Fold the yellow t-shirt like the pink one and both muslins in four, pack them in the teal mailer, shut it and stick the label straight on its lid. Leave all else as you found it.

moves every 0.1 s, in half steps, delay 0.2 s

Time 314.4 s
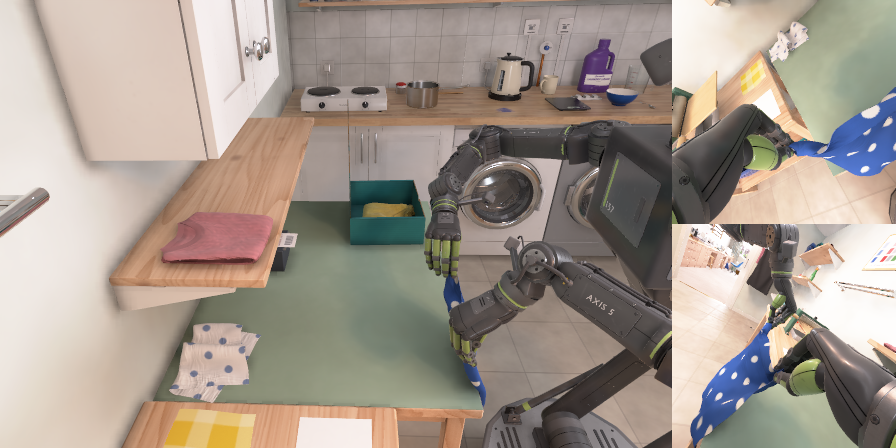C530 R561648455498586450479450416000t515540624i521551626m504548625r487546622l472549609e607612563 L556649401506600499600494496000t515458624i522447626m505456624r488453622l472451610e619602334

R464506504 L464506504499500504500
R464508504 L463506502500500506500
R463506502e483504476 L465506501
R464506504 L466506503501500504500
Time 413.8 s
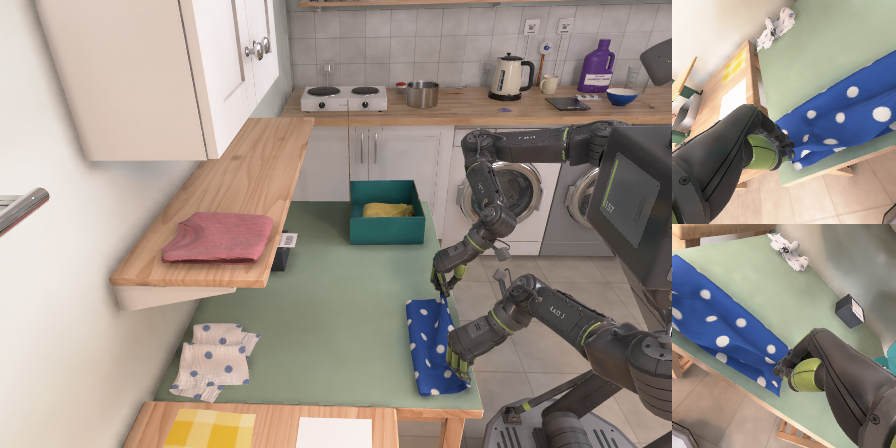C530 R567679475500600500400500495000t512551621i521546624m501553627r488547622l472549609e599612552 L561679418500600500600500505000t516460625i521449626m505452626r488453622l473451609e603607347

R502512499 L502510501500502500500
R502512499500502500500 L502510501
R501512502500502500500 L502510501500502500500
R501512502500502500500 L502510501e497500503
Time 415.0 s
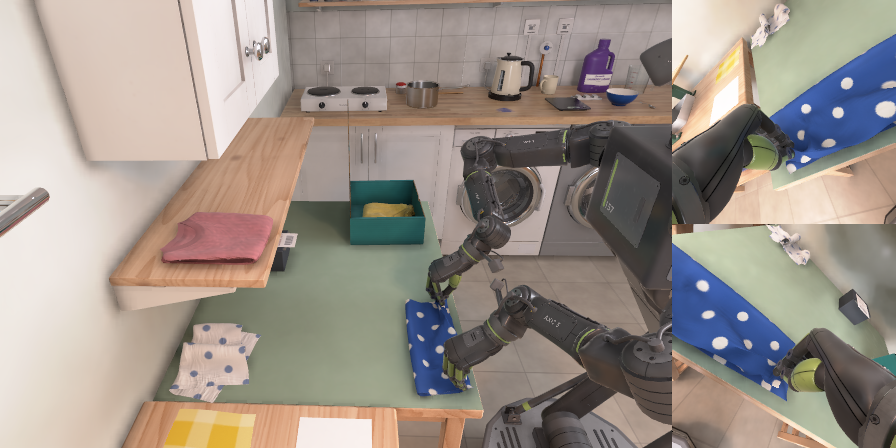C530 R565686475500600500400500497000t512551621i521546624m501553627r488547622l472549609e599616550 L560686418500600500600500503000t516460625i521449626m505452626r488453622l473451609e603609349

R490504501 L492504502
R490504503 L492504502
R490504503 L492502500
R490506501 L494502500
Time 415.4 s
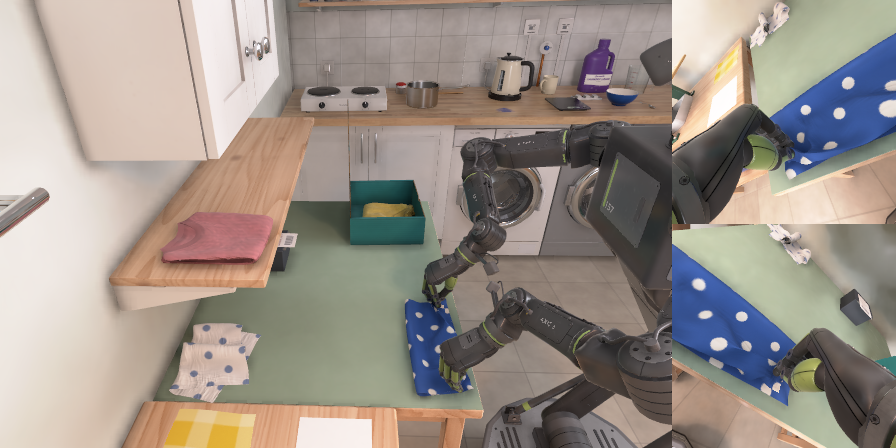C530 R562688475500600500400500497000t512551621i521546624m501553627r488547622l472549609e599617550 L558687418500600500600500503000t516460625i521449626m505452626r488453622l473451609e602610349

hold
L501500502
hold
hold
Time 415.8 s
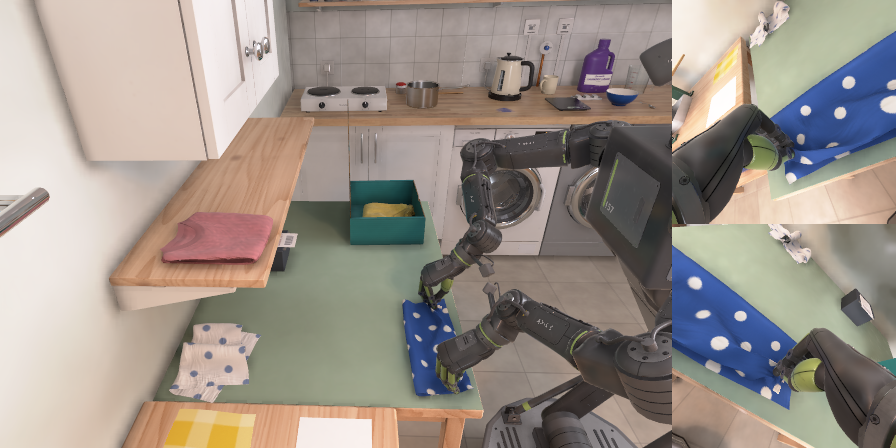C530 R560689475500600500400500497000t512551621i521546624m501553627r488547622l472549609e599618549 L557688418500600500600500503000t516460625i521449626m505452626r488453622l473451609e602610350

hold
hold
hold
R503498503
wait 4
R498498501 L498498501
R494498502500502500500 L494498500500502500500
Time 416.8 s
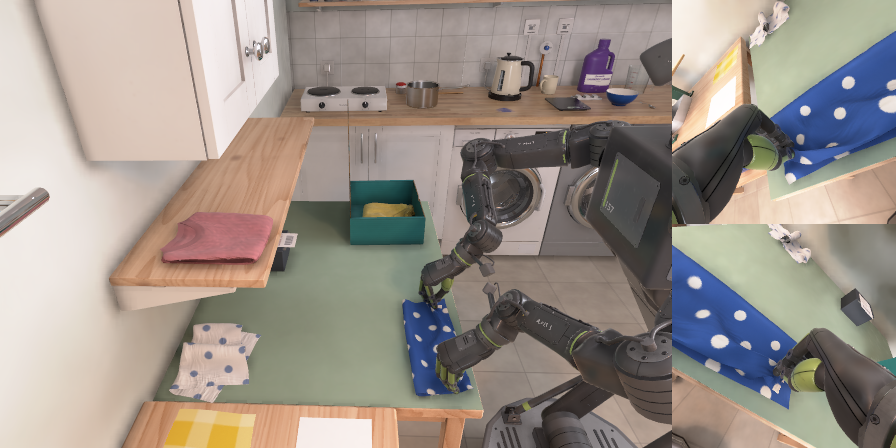C530 R561689476500600500400500497000t512551621i521546624m501553627r488547622l472549609e599618550 L557688418500600500600500503000t516460625i521449626m505452626r488453622l473451609e602610350

R492498502 L492498500
R493500504e497494497 L492498500
R493500504 L492498502501502502500
R492498502500502500500 L494498500
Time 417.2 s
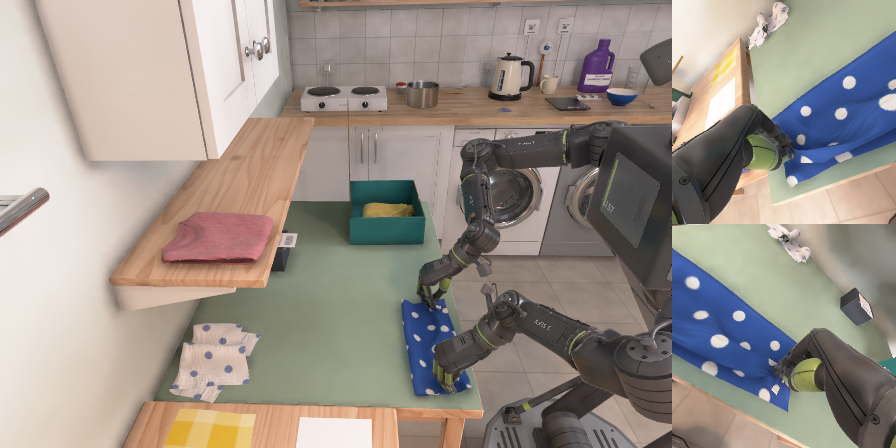C530 R559689476500600500400500498000t512551621i521546624m501553627r488547622l472549609e599618549 L555688418500600500600500502000t516460625i521449626m505452626r488453622l473451609e602610350

R494498502 L494500500
R494498502 L494498500
hold
R501498502 L500498500
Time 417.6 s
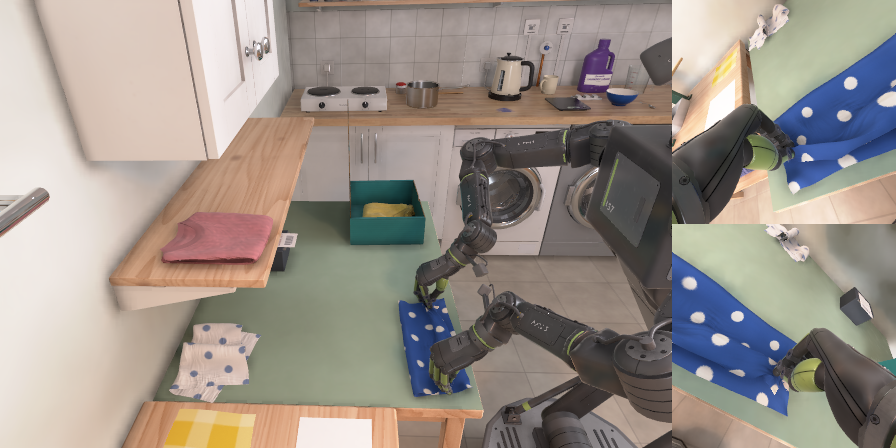C530 R557689476500600500400500499000t512551621i521546624m501553627r488547622l472549609e598617549 L553688418500600500600500501000t516460625i521449626m505452626r488453622l473451609e601610350

hold
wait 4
L502500501
R502500501
L502500501
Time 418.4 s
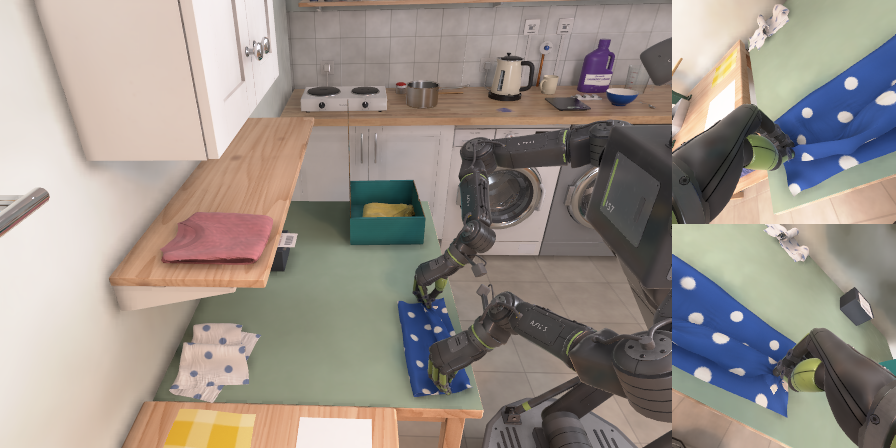C530 R557689477500600500400500499000t512551621i521546624m501553627r488547622l472549609e598617549 L553688417499600500600501501000t516460625i521449626m505452626r488453622l473451609e601610350

R502502501
L502500499
R502500499 L502502499
R502500499
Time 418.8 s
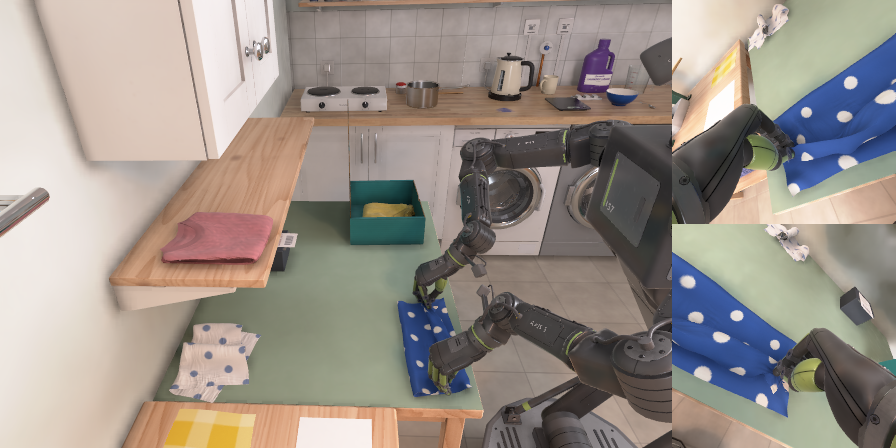C530 R557690477500600500400500499000t512551621i521546624m501553627r488547622l472549609e599617549 L553689418499600500600501501000t516460625i521449626m505452626r488453622l473451609e601610350

L502500501
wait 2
Rt507528483i497481490
R504500501t506515491i499491495m503493495r499507501l498506501 L504500501t503472486i499512494m499502496r499493501l498494501
R506500500t503489501i500511501m503509498r499516501l497516501 L506500500t500499497i500493500m498485501r499484501l497483502
R509498502t503476503i500526502m502516499r500527502l500525500 L508500500t499519500i500480499m499473502r499473502l499477501
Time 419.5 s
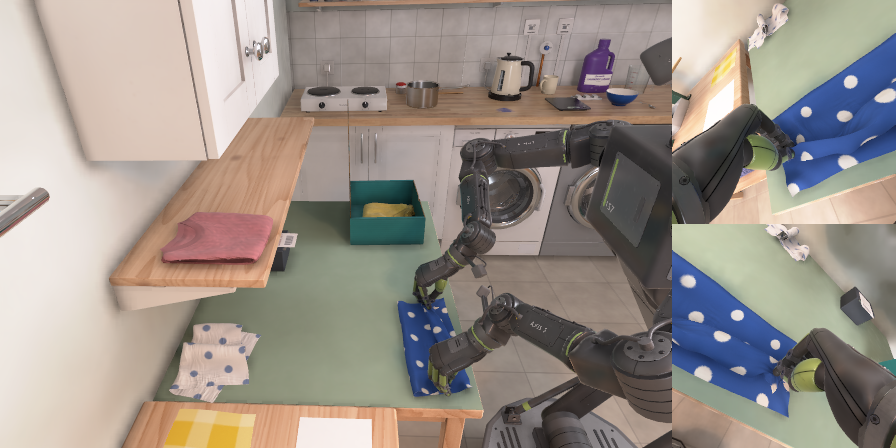C530 R557690477500600500400500499000t512551621i521546624m501553627r488547622l472549609e599617549 L553689418499600500600501501000t516460625i521449626m505452626r488453622l473451609e601610351

R509498502t501466505m502519500r500518500l502519499 L509498502t500524500i500481499m500479500r501483499l502481499
R508498500t502471503i499518500m502515499r501508498 L509498502t500520501i500482499m500485499
R506498500t500487500i498507499m501506499r501503498l501504499 L506498500t500507500i500493500m500492499r501496498l501495499
R506498500t500497500 L506498500500502500500i500499500m500498500
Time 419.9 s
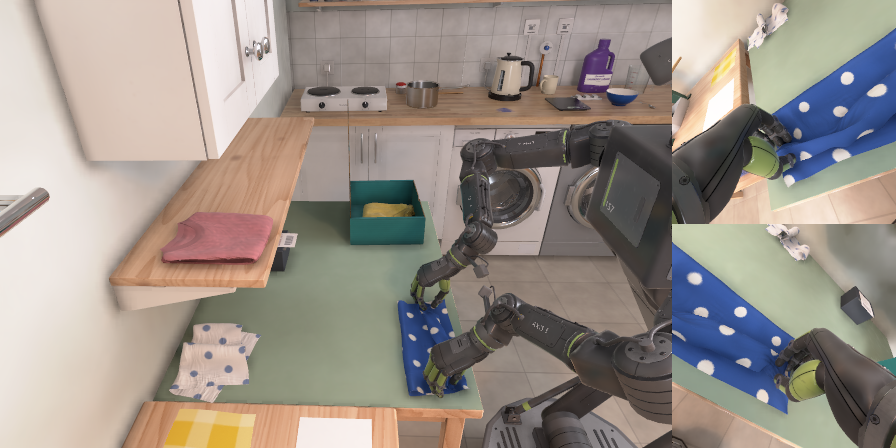C530 R558690477500600500400500499022t515531624i523567626m503568626r487571623l471572610e599618549 L554689418499600500600501501027t515474624i521432625m504430626r487429623l471429611e602611350

R509498502t500501500 L509498502m500501500
R509498502 L509498502
R508498500 L508498500
R508500500 L508500500
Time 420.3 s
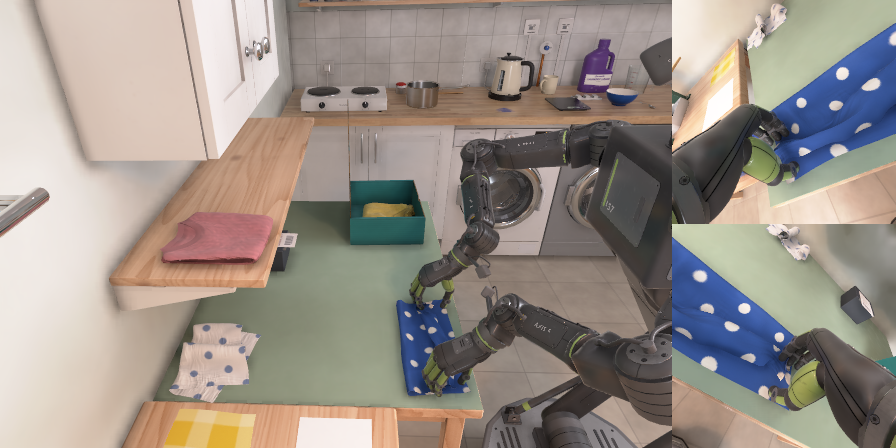C530 R559690477500600500400500499041t515519624i521574625m504574625r488574621l472576609e599618549 L555690418500600500600500500041t515481624i521426625m504424625r488425621l472424610e602611350

R508500500 L509500502
R509500502 L509502502
R507500502 L508502500m500501501
R504500501 L506500500
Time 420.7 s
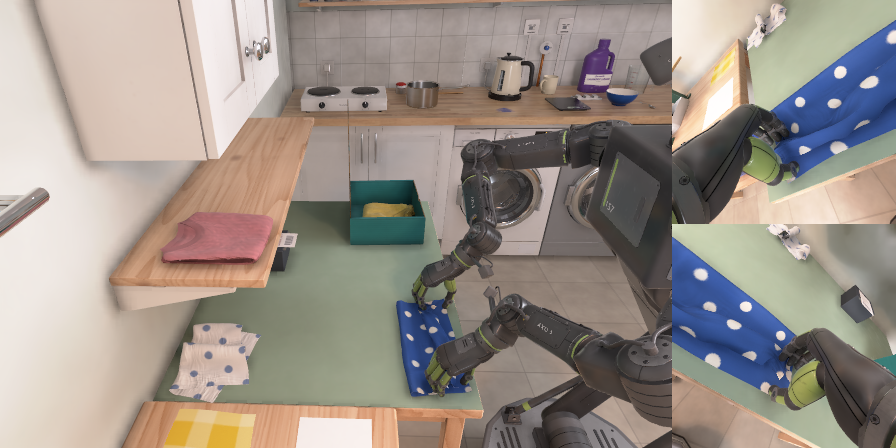C530 R561691476500600500400500499040t515519624i521574625m504574625r488574621l472576609e599618550 L557690418499600500600501501040t515481624i521426625m504425625r488425621l472424610e602611349

hold
R502500499
Ri501500500 Lm500501500
hold
hold
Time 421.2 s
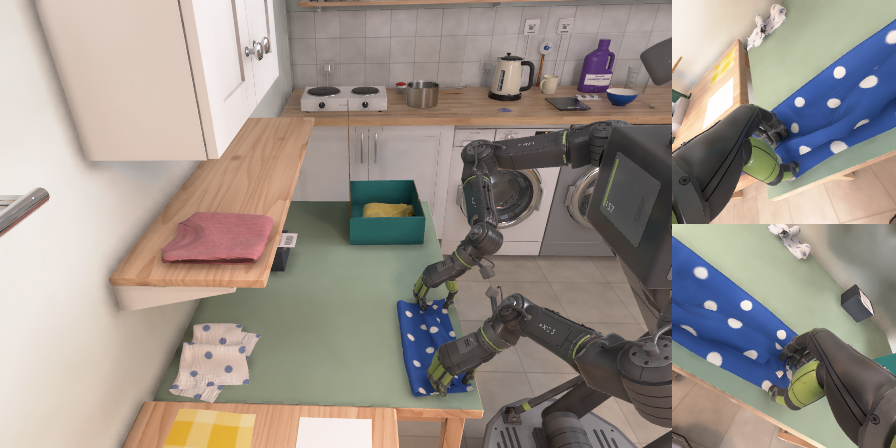C530 R562691476500600500400500499040t515519624i521574625m504574625r488574621l472576609e600619550 L557690418499600500600501501040t515481624i521426625m504426625r488425621l472424610e603611349

Ri500504500m500494500r500495500l500495500
Rm499492502r498491501l499488500
Rm500485494r499485496l500486499
Rm501485494r500485495l501486498
Rm501486493r502486494l503487497
Rm501487492r502487493l504488496
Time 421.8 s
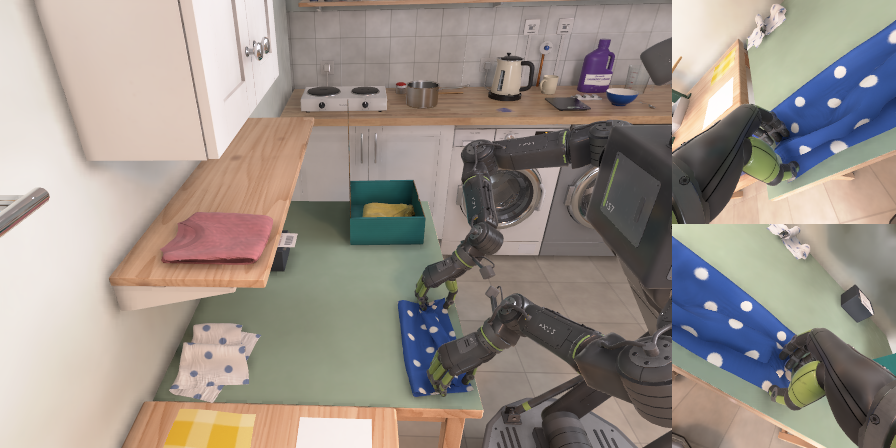C530 R562691476500600500400500499037t515519624i521577625m504565625r486564621l471565609e600619550 L557690418499600500600501501040t515481624i521426625m504426625r488425621l472424610e603611349

Rm500487491r502487492l505489495
Rm500488490r502488491l505490494 Lm500501501
Rm500491492r501490492l504492495
Rm500496495r501494493l502495495
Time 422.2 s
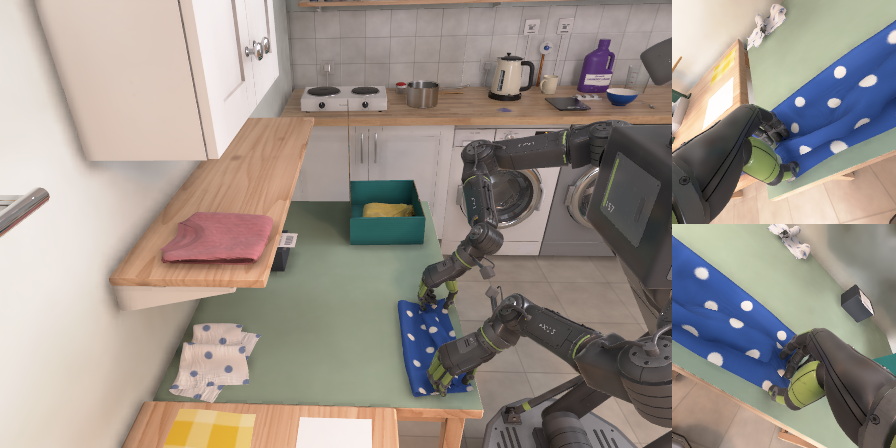C530 R562691476500600500400500499028t515519624i521577625m506546613r489546611l476549604e600619550 L557690418499600500600501501040t515481624i521426625m504426625r488425621l472424610e603611349

Rm501498498
Rl501498496
R502496501l502498496
R502490501 L502494499
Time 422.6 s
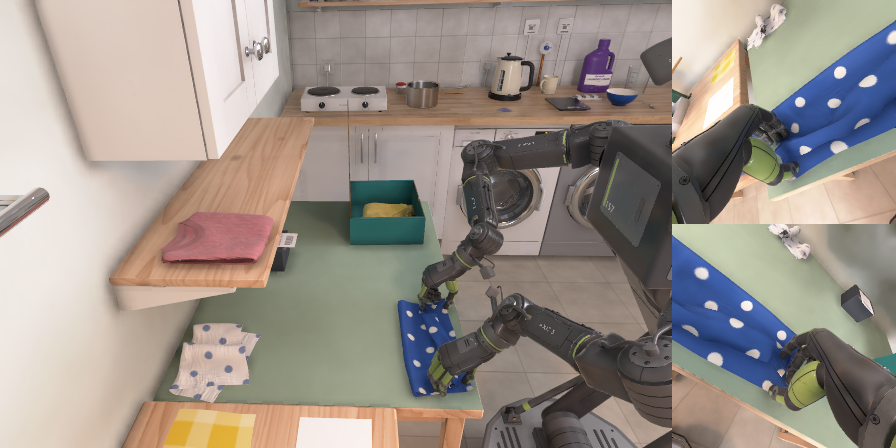C530 R562691476500600500400500499023t515519624i521578625m505538605r490536602l479541597e600619550 L557690418499600500600501501039t515481624i521426625m504426626r488425621l472424610e603611349

R501482502 L502486499499498498500
R501478504 L500480500m500500499
R503478503 L501480502
R502478501 L501480502
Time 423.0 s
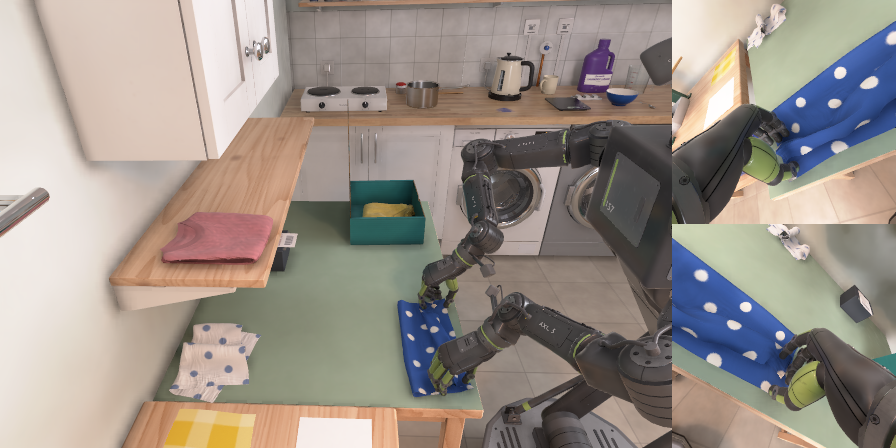C530 R562689477500600500400500499023t515519624i521578625m506537605r490536602l480539594e600618550 L557688418500600500600500501039t515481624i521426625m504427626r488425621l472424610e603611349

R502478501 L499480502499500498500m500499500
R500480500 L494480502
R498480499 L491480505
R496480499 L491482505
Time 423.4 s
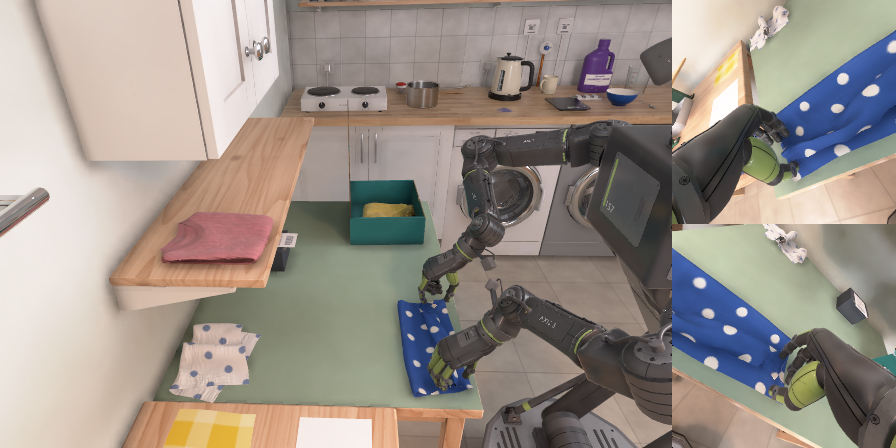C530 R562685477500600500400500499023t515519624i521578625m506537605r490536602l480539594e600616551 L557685418501600500600499501039t515481624i521426625m504426625r488425621l472424610e603609349

R496482499 L493484504
L496488501
R502494499
hold
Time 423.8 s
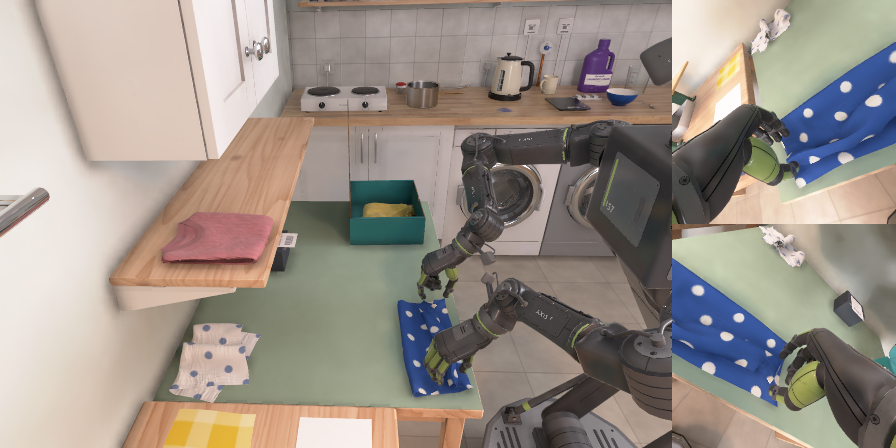C530 R560681477500600500400500499023t515519624i521578625m506537605r490536602l480539594e599614551 L555681418501600500600499501040t515481624i521426625m504426625r488425621l472424610e602607349

L502498501
hold
hold
R497500497500496500500t500493500i500503500m498537519r496538519l493541516 L501502504t500504500i500496500m500496500r500497500l500496500
R490502494500490500500t500490500i500507500m498539518r497542519l492546516 L499504504499502502500
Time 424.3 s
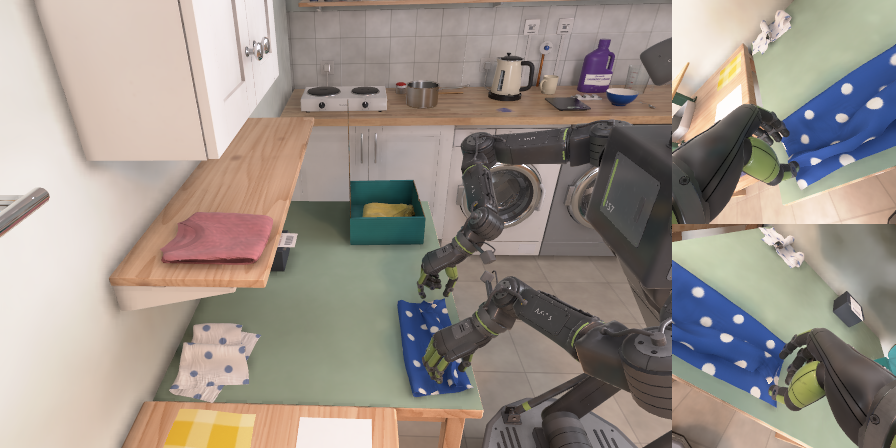C530 R560681477500600500400500499023t515519624i521578625m506537605r490536602l480539594e599614551 L554681418501600500600499501040t515481624i521426625m504426625r488425621l472424610e602607349

R488502493500486500500m499537512l496538508e495488497 L497504505t500503500r500497500
R490502492501486502500m500519503r501516503l501512499 L497502505501502502500
R491502490499486502500t500498500r500510501l501505499 L498502507501502502500
R489500491499488502500 L497504505501502502500
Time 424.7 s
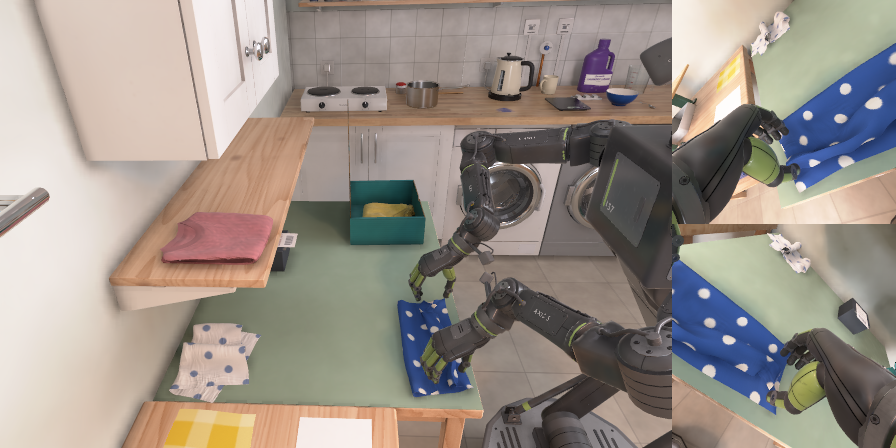C530 R558682475500600501400500491056t515510624i521584625m504579624r487577621l472584610e598613551 L554682419500600499600500500047t515484624i521422625m504422625r488422621l472420610e601608350

R490500492501488502500 L498504507501502502500
R490502492500486500500r500501500 L500504506501502502500
R490502492500486500500 L500504506501502502500
R490502492501488502500 L497504505501502502500
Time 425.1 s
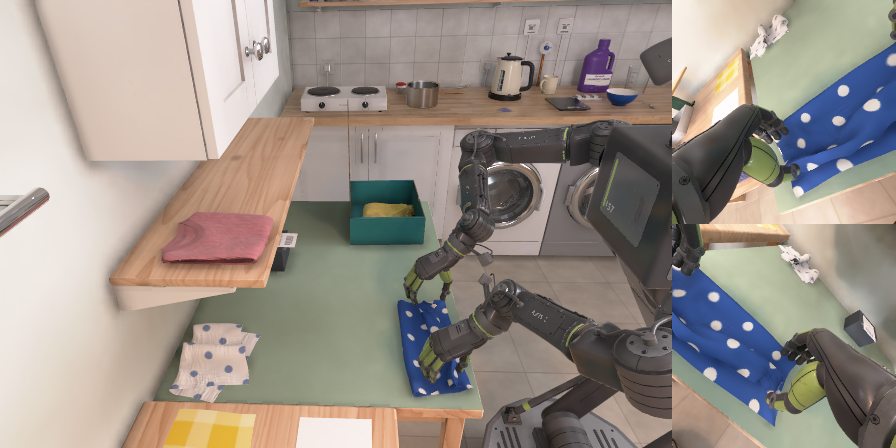C530 R556682473499600500402499481061t515509624i521585625m504585625r487585622l473587609e598612550 L553683420499600500600501499047t515484624i521422625m504422625r488422621l472420610e601609351

R489502491501488502500 L497502505
R490502492499488502500 L499502504498502501500
R492506494499488502500 L499506504499502502500e492496508
R495516497500492500500 L499512504501502502500e495502505
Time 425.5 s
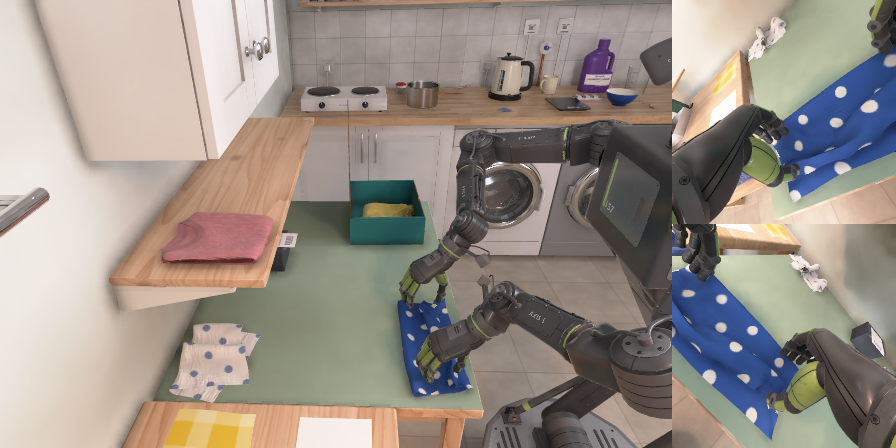C530 R553683471498600500404498472061t515509624i521585625m504585625r487585622l473587609e597612550 L552684421498600500600502498047t515484624i521422625m504422625r488422621l472420610e600610351

R499526498500496500500 L501516502
R500530500 L504520501
R502518499 L502512499
hold
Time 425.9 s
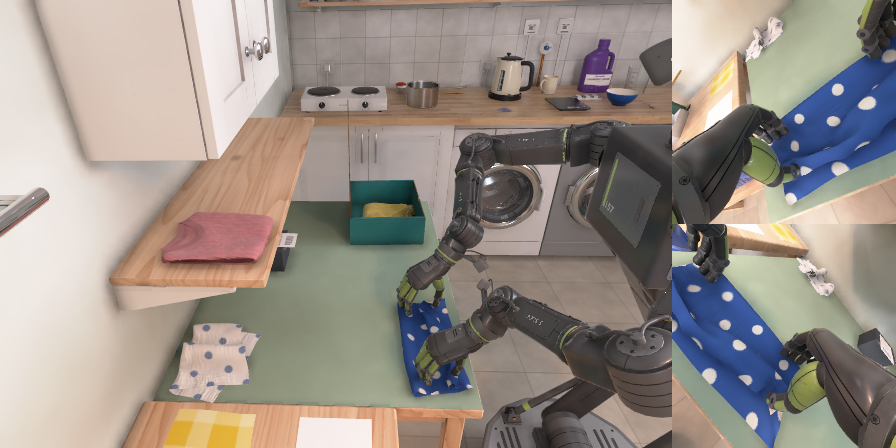C530 R552688470498600500406498467061t515509624i521585625m504585625r487585622l473587609e597613549 L552687422497600500600503496047t515484624i521422625m504422625r488422621l472420610e600610352

R502498501
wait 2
R500500500 L502500501
R500502500 L502504501
R502504501 L502506501
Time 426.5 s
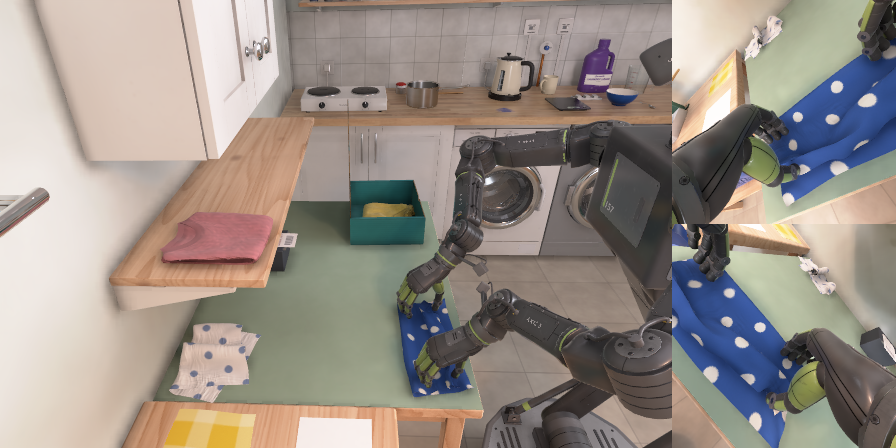C530 R552690470498600500406498467061t515509624i521585625m504585625r487585622l473587609e598615549 L551689422497600500600503496047t515484624i521422625m504422625r488422621l472420610e600611353

R502506501 L502504499
R502506501 L502506499
R502504499
R502506499
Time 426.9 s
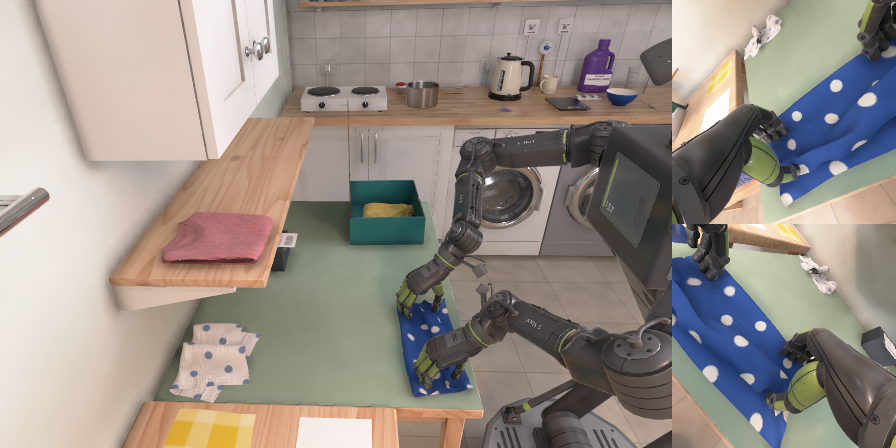C530 R551691470497600500406498467061t515509624i521585625m504585625r487585622l473587609e598616548 L551689422497600500600503496047t515484624i521422625m504422625r488422621l472420610e600612353

R502508499
Lt501500500
hold
hold
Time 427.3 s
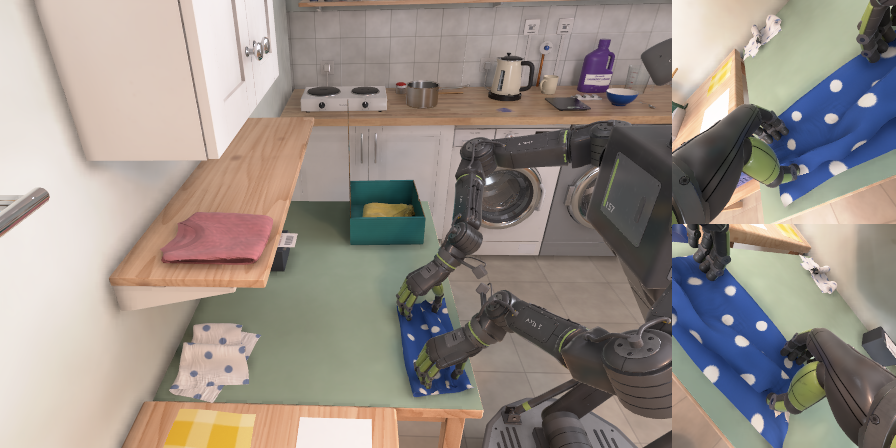C530 R551691470498600500406498467061t514508624i521585625m504585625r487585622l473587609e598617548 L551690422497600500600503496047t514484624i521422625m504422625r488422621l472420610e599612353

Ri500501500m500501500r500501500l500501500 Lt501502500i500499500m500499500r500498500l500498500
R505506503t502487500i500513500m500513500r500513500l500509498 L504504499t501515500i500487500m500487500r500487500l500488499
R507506504t502481500i500515501m500515501r500516500l500511496 L506504500t502518500l500488498
R510506506t502480499i500511500m500512500 L510504499t502518500r500491500
R512506505t501486497l500505498 L512506499t502513499l500498499
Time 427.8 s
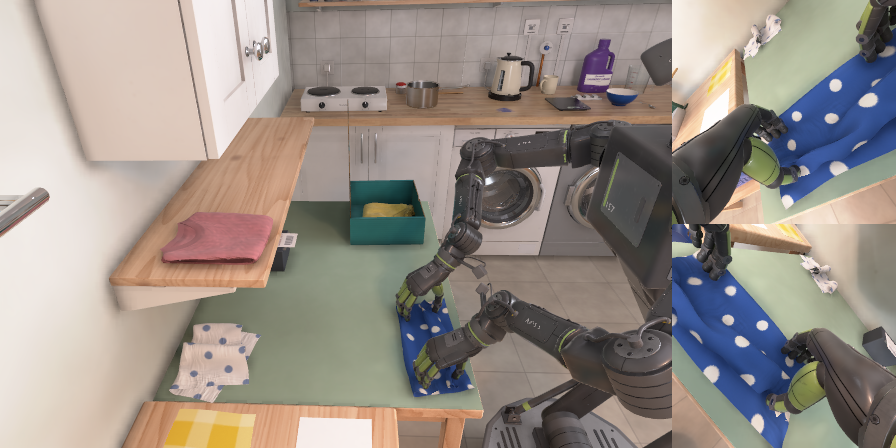C530 R551691470498600500406498467074t515504625i521593626m504592625r487593622l473593608e598616548 L551690422497600500600503496060t515490624i521414625m504414625r488414622l472411609e599612353

R512504505t501493498l500502499 L512504499t501507499
R512504505l500502499 L510504499
R512504505t499500500 L510504499t499501500
R509502504t499502501l500501500 L510504499t499500500m500499500
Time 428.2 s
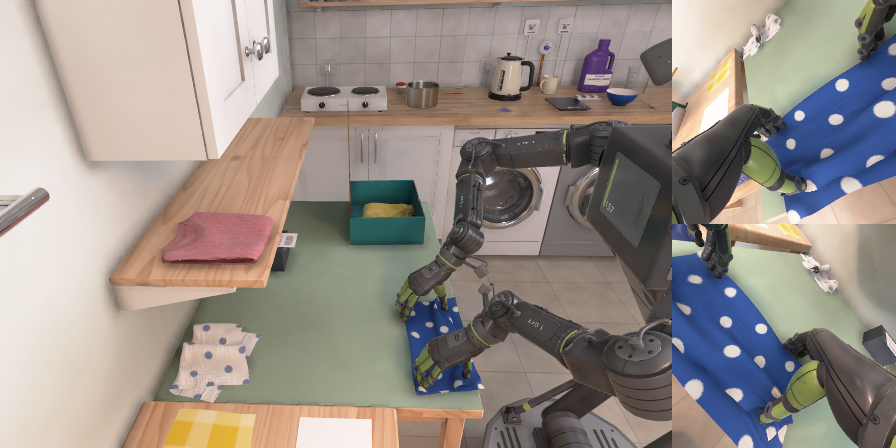C530 R553692471498600500406498467096t517486622i521600625m504600625r487601622l473599605e598617549 L553690422497600500600503496079t516504624i521409625m504409625r488408622l473410609e600612353

R510504506t499509503i499495501m500497500r500494500l500495502 L510504499t499498500
R510504506t499522504i499488501m500492500r500491500l500493503 L510504497t499498500
Rt499528504i499485501m500491500 L510506497t499498500
R503506505t499522503i500491500r500496500l499499500 L506506498t498498500
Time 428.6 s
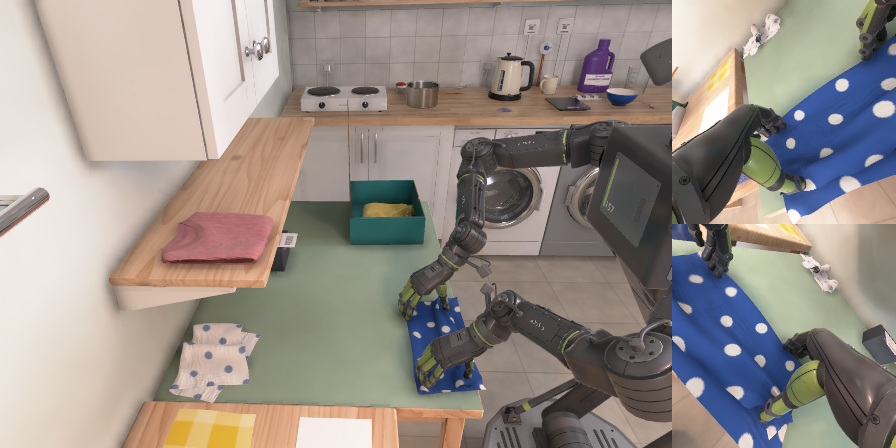C530 R555691471498600500406498467093t517490624i521597626m504598625r487597622l473596607e599617550 L554690422497600500600503497077t516502624i521409625m504409625r488408622l473410609e600613352

Rt500512501m500497500r500496500l499499500
Rt500503500i500501499r500495500l499499500 Lt498499501
Rt500500499i500502499r500495500l500499500 Lt498498501
Rt500499499
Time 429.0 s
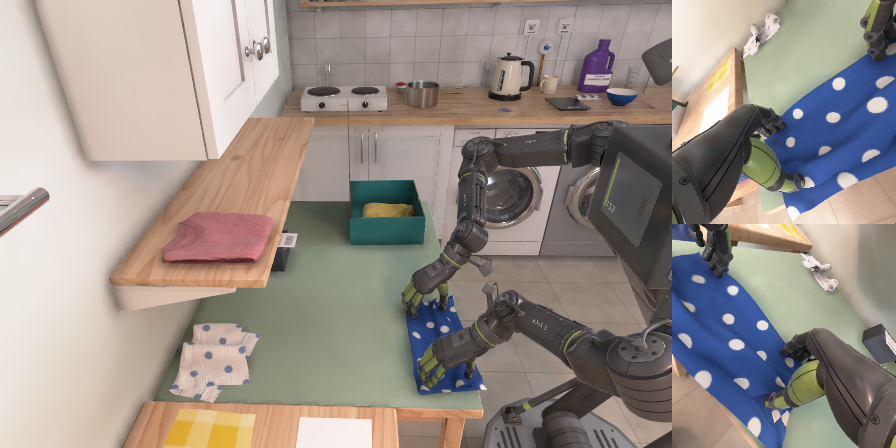C530 R556691471499600500406499467069t515504626i520585626m504591625r487590622l473588610e599617550 L555690422497600500600503497075t516499624i521409625m504409625r488408622l473410609e600613352

Rt500498499i500502500m500499500r500497500l499501499
Ri500501500m500498500l499501499 Lt498497500
R502508501r500497500l499501499 L503506495
R498506494l499502498 L497504490t499496500i500503500m500501500r500507500l500504500
R497504488 L493504483t500492500i500506500m500503500
